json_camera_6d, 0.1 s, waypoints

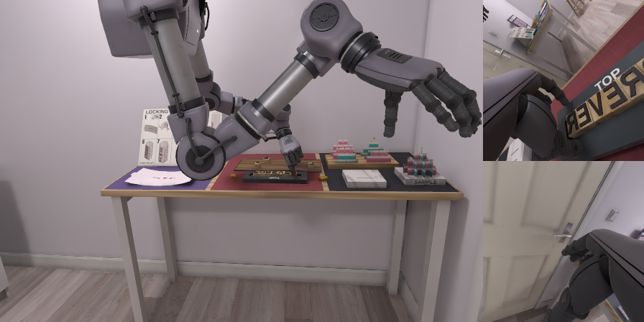R 283 -53 484, 38 89 25, 60 -3 -80, 96, tips 15 -12 123, 26 105 124, 5 106 125, -16 106 122, -40 102 103. L 211 35 1278, 37 91 17, 4 -20 98, 36, tips 15 -11 124, 23 -80 125, 5 -43 69, -12 -42 60, -27 -39 54. Base. Camera 462, -6 -95 -29
{"right": {"position": [0.283, -0.053, 0.484], "rotation": [0.703, -0.452, 0.549, 0.603, -0.030, -0.797], "gripper": 0.096, "thumb": [0.015, -0.012, 0.123], "index": [0.026, 0.105, 0.124], "middle": [0.005, 0.106, 0.125], "ring": [-0.016, 0.106, 0.122], "little": [-0.040, 0.102, 0.103]}, "left": {"position": [0.211, 0.035, 1.278], "rotation": [-0.929, 0.353, 0.114, 0.043, -0.201, 0.979], "gripper": 0.036, "thumb": [0.015, -0.011, 0.124], "index": [0.023, -0.080, 0.125], "middle": [0.005, -0.043, 0.069], "ring": [-0.012, -0.042, 0.060], "little": [-0.027, -0.039, 0.054]}, "base": [0.000, 0.000, 0.000]}

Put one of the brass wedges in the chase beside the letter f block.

{"right": {"position": [0.283, -0.052, 0.485], "rotation": [0.704, -0.452, 0.548, 0.602, -0.030, -0.798], "gripper": 0.096, "thumb": [0.015, -0.012, 0.123], "index": [0.026, 0.105, 0.124], "middle": [0.005, 0.106, 0.125], "ring": [-0.016, 0.106, 0.122], "little": [-0.040, 0.102, 0.103]}, "left": {"position": [0.190, 0.007, 1.269], "rotation": [-0.928, 0.363, -0.081, -0.162, -0.197, 0.967], "gripper": 0.040, "thumb": [0.015, -0.008, 0.124], "index": [0.024, -0.083, 0.125], "middle": [0.005, -0.044, 0.073], "ring": [-0.012, -0.041, 0.065], "little": [-0.027, -0.038, 0.058]}, "base": [0.000, 0.000, -0.001]}
